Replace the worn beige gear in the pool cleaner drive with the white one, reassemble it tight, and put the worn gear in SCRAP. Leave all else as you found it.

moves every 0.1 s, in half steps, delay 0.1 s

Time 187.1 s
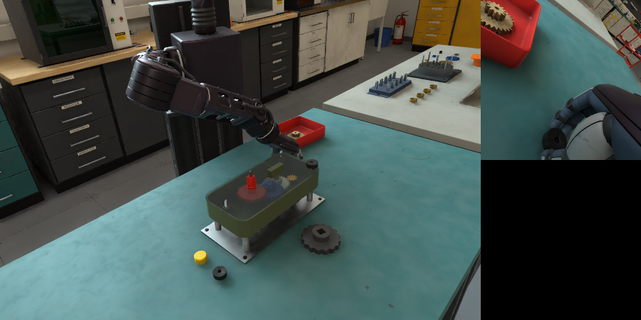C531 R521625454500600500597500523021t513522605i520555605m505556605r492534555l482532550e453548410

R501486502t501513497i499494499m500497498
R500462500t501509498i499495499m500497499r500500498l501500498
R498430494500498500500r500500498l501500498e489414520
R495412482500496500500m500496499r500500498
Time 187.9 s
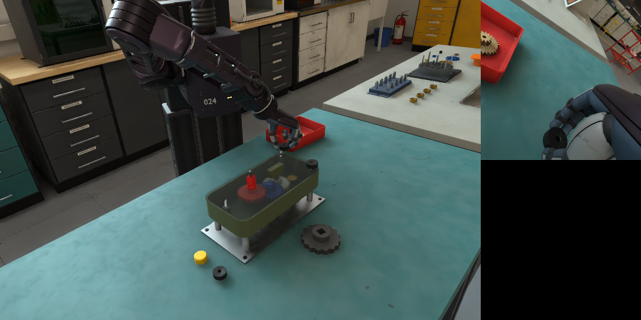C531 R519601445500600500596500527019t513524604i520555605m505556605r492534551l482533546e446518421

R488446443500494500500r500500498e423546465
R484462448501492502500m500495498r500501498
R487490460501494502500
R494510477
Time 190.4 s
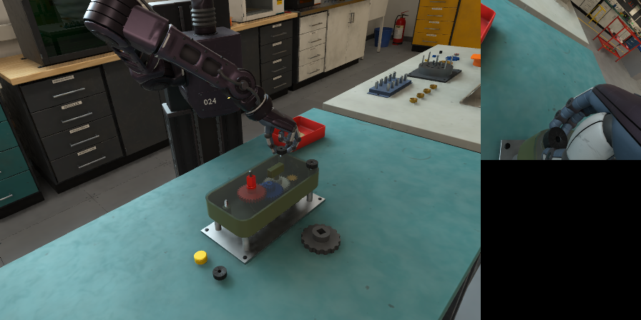C531 R516600434500600499600500509019t512524604i520555605m506556605r492535548l482534543e441515422

R498500501502538499500t501509498i499495499m499496499
R500500500502528499500t501503500i500498500m500498500
R502502499500512500500t501499500i500501500m500501500e493520486
R503502501498488501500t501497500i500503500m500502500
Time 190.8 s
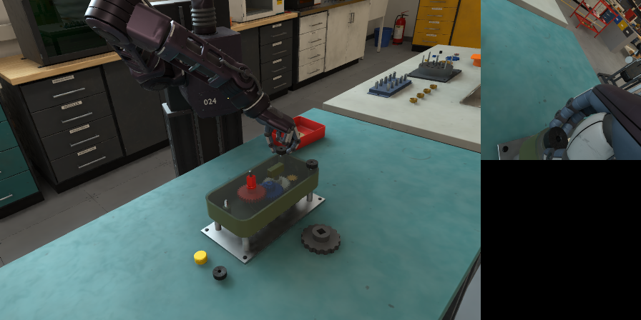C531 R516600434500600500600500491021t512523605i520555606m505557605r492535548l482534543e439518420

R501502502498470501500t501495500i500505500m500505500
R501502502500460500500t501492500i500509500m500507500r500500502l500499502e511482512
R504500499500458500500t500494500i500506500m500504500r500499503l500499504
R504500499500458500500r500498504
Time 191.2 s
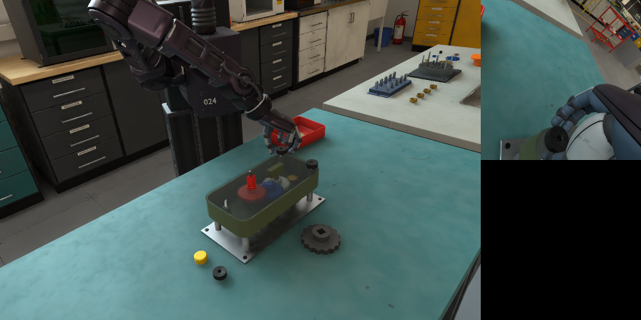C531 R516600433499600500598501518035t513516604i520564606m505564605r492535550l482533546e440517420

R509500496500462500500r500499505e467592448
R533500485502476499500l500500501
R550498480l500500501
R529500500r500500502l500500501
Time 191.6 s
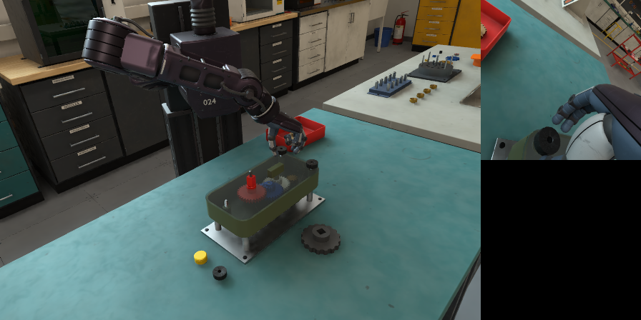C531 R521600431500600501595500531037t513514604i520564606m505563605r492534554l482533547e439532413

R496500522l500500501
R480498535l501499502
R483500543
R493500551t509502501
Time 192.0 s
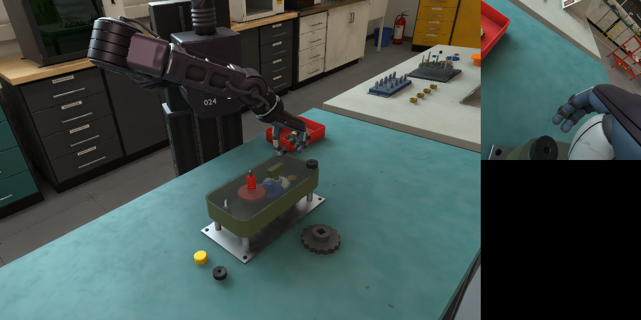C531 R520600435500600500595500531041t503510604i520564606m505563605r492534555l482533549e439529414

R488498547t513506501l500500501e511462519
R454498514t511510500e460478508
R427500482t503505500
R450500466t498501500
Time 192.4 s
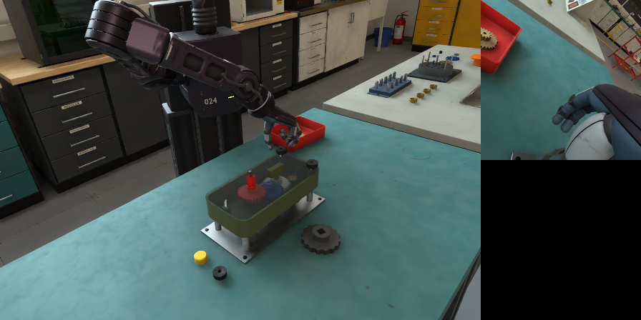C531 R510600437500600500595500531035t516516605i520564606m505564605r492534555l482533550e433525416

R495502465
R521502464t497499500
R522502454
R508502448m497490499
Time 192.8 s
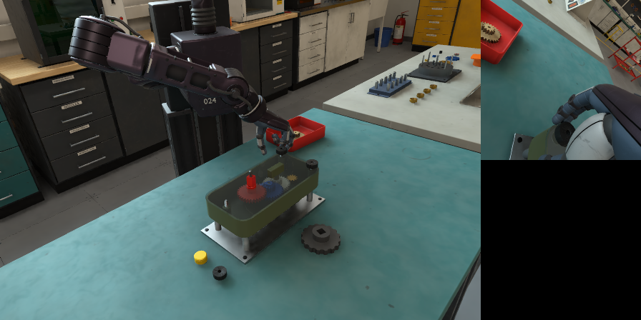C531 R512600432500600501595500532041t513515605i522567606m507570606r492534555l482533550e430531413

R511502459m498490499
R548502489i497490499m499496499e550498499
R574500520i497488499m500501500
R552498537i499495499
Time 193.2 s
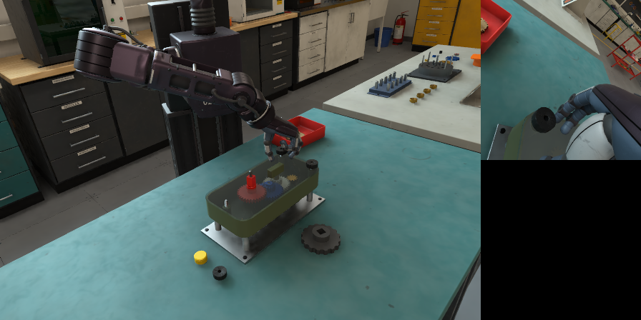C531 R522600429500600501595500532034t512515605i519562605m505562605r492534555l482533550e437532412

R508498540i500500501
R480500538i501502500
R482500541t505500500m500501500
R492500549t510501501i500501500
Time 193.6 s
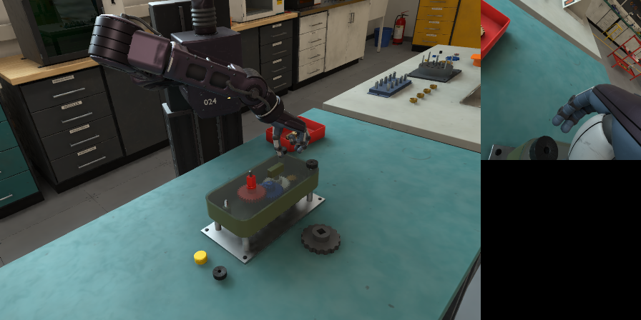C531 R519600435500600500595500531040t503510604i520563605m505563605r492534555l482533550e440528414

R489498544t513505500
R454498514t511510500e460480508
R428500484t503505500e420504497
R451500468t498501500
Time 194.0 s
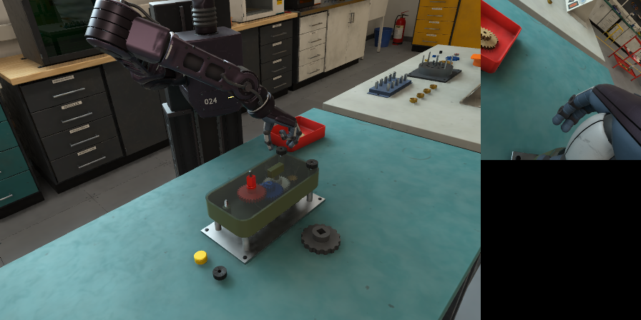C531 R510600437500600500595500531035t516516604i520564605m505564605r492534555l482533550e433524416

R496500466
R520500462t497499500
R520502455m498494499
R507502449m497490499
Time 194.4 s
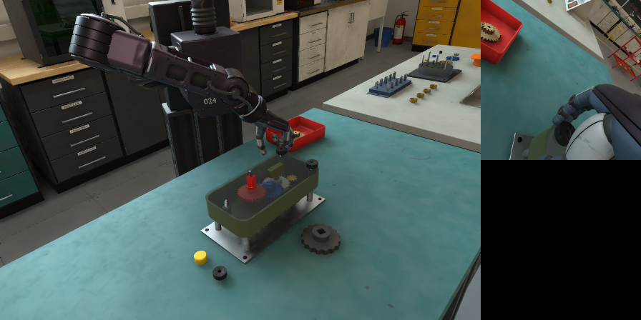C531 R513600431500600501595500532041t513515604i522570606m506568606r492534555l482533550e430530413

R512502458m498489498
R550502488i498489499m499495499e549502498
R574500520i499488499m500501500e581486505
R552500537i500496500
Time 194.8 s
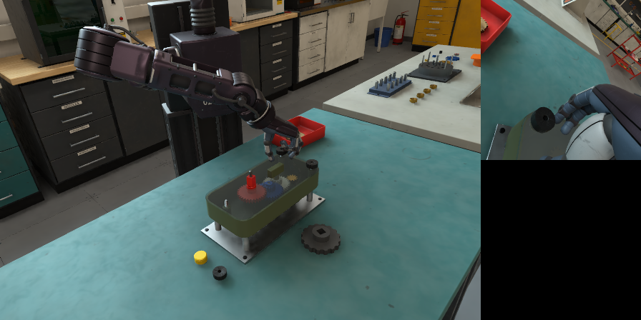C531 R522600429500600501595500531034t513515604i520561605m505562605r492534555l482533550e438532413

R507500539i500501500
R480498538
R483498543i500502500
R493498551t509501500
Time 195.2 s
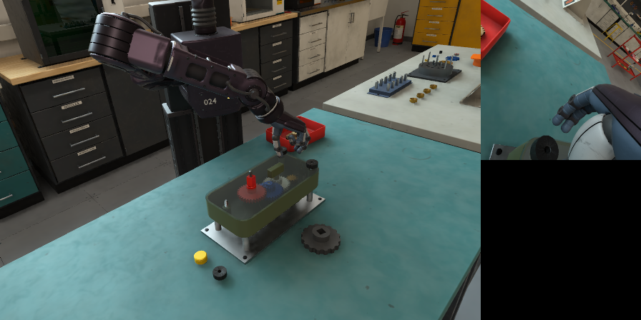C531 R519601435500600500595500531041t504510604i520563605m505563605r492534555l482533550e440527415

R490500546t512506500
R454500514t510510500e460482508
R428500479t503505500e419506495
R450498466t499501500e435524486
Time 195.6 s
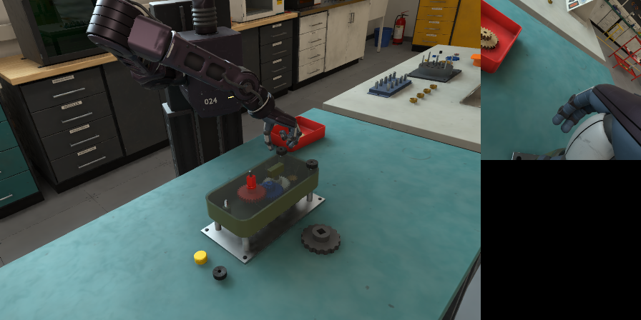C531 R510600437500600500595499531035t516516604i520564605m505565605r492534555l482533550e434523417

R496500466t497499500e477530484
R520502462
R520502455m498493499
R507502449m498490499
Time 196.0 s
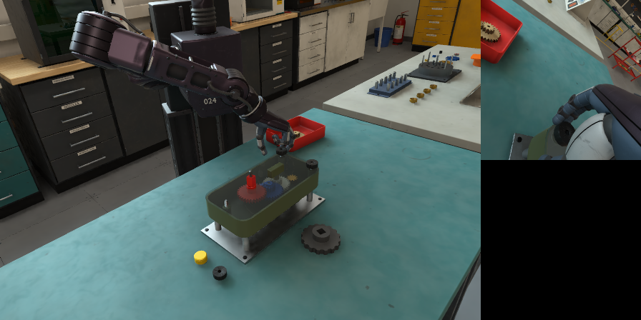C531 R513600431500600501595500532041t513515604i522570606m506568606r492534555l482533550e431530414

R511502459m499490499
R547502487i498490499m499495499
R577500517i498489499m500501500e583490504
R565500524i499496500
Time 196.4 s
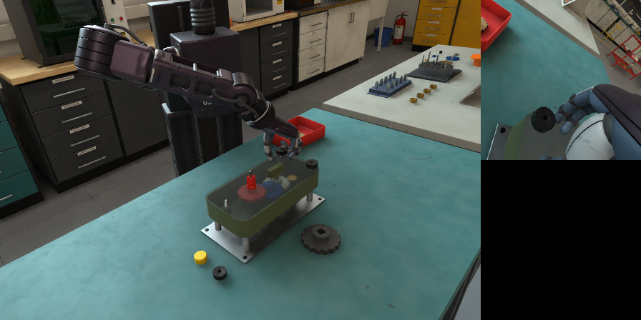C531 R520601428500600501595500531034t513515604i520563605m505561605r492534555l482533550e438532412

Ri500500501
R501498502
R497498499i501501500m500501500
Ri500501500
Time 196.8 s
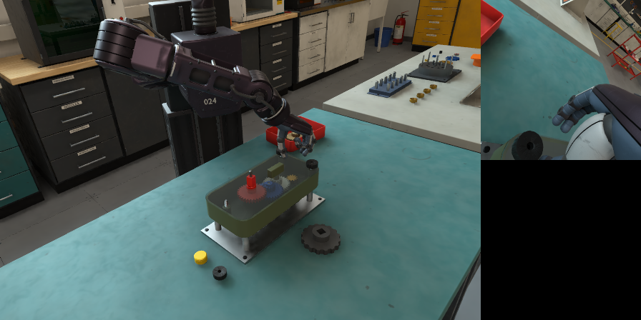C531 R523600429500600500595500531035t513515604i520563606m505563605r492534555l482533550e441531413

R496500512
R485500525
R478500535
R481500540
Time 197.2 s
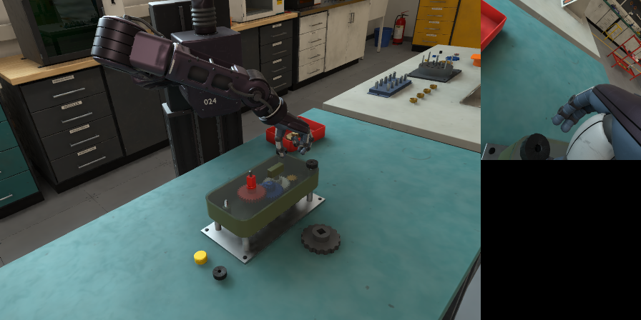C531 R521601432500600500595500531035t506516604i520564606m505564605r492534555l482533550e440529414

R488498547t507499501
R495500552t512503502
R474498533t513508501e492468517
R434500496t508509500
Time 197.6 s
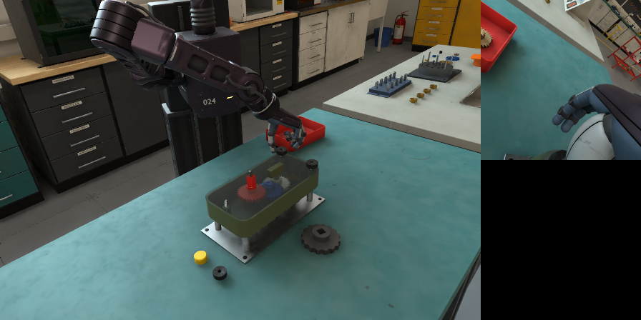C531 R516600440500600500595500531037t515514605i520564606m505564605r492534555l482533550e441522418

R435500469t500503500
R473500465t497500500
R512500465
R523502460
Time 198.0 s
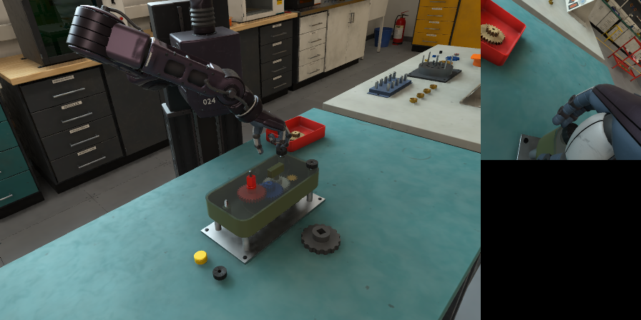C531 R511600435500600501595500532039t514516605i520564606m508571606r492534555l482533550e431527415

R515502451m497491499
R502502450m497489499
R527502472i498492499m499492498e524508496
R569502506i498488499m500499500
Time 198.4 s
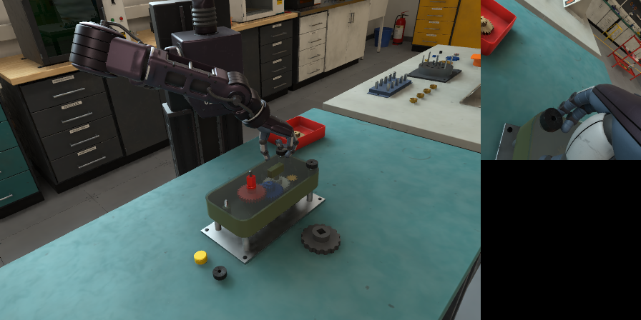C531 R514601427500600501595500531037t513515605i520568606m505561605r492534555l482533550e431532413

R569500533i499492499m501502500
R530500540i500499500m501503501
R489498537i501502500
R478498539m500501500
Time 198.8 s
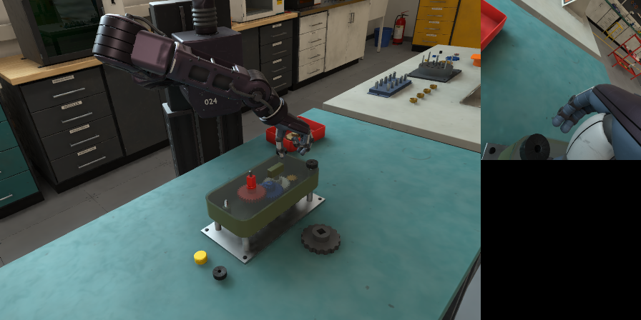C531 R521601432500600500595500531035t506515604i520562605m506563605r492534555l482533550e440528414

R487498548t507501500
R497498553t511503500
R474500533t512508500e492468517
R433500495t507509499
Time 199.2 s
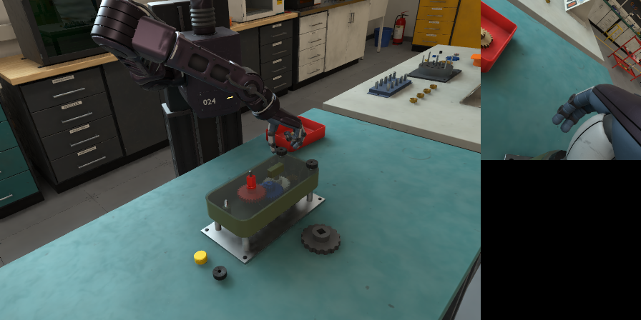C531 R518601440500600500595500531037t514514604i520564605m505563605r492534555l482533550e442521418

R434500470t500502500
R473500465t497500500
R512500465
R523502460
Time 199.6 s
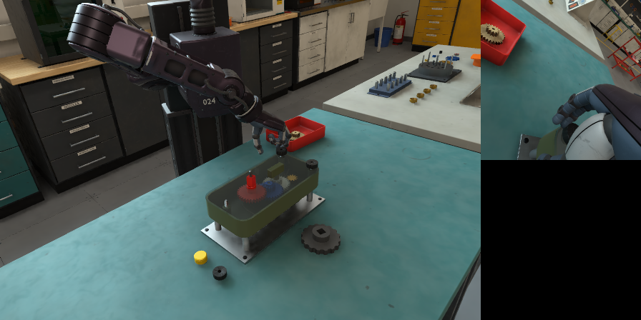C531 R511600434500600500595500532039t513516604i520564605m508571606r492534555l482533550e431526415

R515502451m497492499
R502502450m497490498
R527502472i497493500m498491498e523510494
R568502504i497488500m500499500e574494502
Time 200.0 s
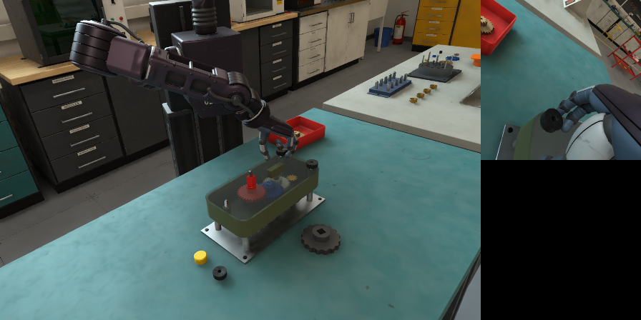C531 R515601427500600501595500531035t513516604i520566605m504561604r492534555l482533550e431532413

R568500531i498492500m501502501
R527500540i500499500m501503501
R490498538
R481498540
